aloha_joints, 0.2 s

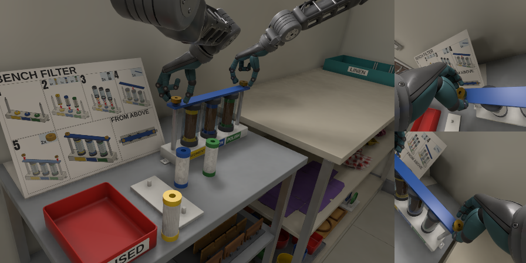R joints -18 56 -48 116 -19 -39 66, 262 -216 202, 0 0 -100, 96 29 0, 38, tips 15 20 124, 24 73 125, 6 73 125, -10 40 64. L joints -7 25 -63 107 -32 -86 100, 260 92 202, 0 0 -100, -87 -50 0, 38, tips 15 -20 124, 24 -74 125, 6 -74 126, -10 -40 64. Torso joints 714. Base. Camera -324 630 487, 61 -66 -44, -70 -71 9
[-0.123, 0.443, -1.103, 1.862, -0.561, -1.497, 1.739, 0.40, 0.015, -0.020, 0.124, 0.024, -0.074, 0.125, 0.006, -0.074, 0.126, -0.010, -0.040, 0.064, -0.314, 0.971, -0.837, 2.027, -0.331, -0.672, 1.152, 0.40, 0.015, 0.020, 0.124, 0.024, 0.073, 0.125, 0.006, 0.073, 0.125, -0.010, 0.040, 0.064, 0.714, 0.000, 0.000, 0.000]

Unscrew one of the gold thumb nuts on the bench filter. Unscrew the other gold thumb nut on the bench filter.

[-0.037, 0.645, -1.211, 1.950, -0.482, -1.187, 1.479, 0.40, 0.015, -0.020, 0.124, 0.024, -0.073, 0.125, 0.006, -0.074, 0.126, -0.010, -0.041, 0.065, -0.440, 0.741, -0.718, 2.027, -0.512, -1.013, 1.436, 0.39, 0.015, 0.020, 0.125, 0.024, 0.073, 0.126, 0.007, 0.073, 0.126, -0.010, 0.040, 0.066, 0.713, 0.000, 0.000, 0.000]
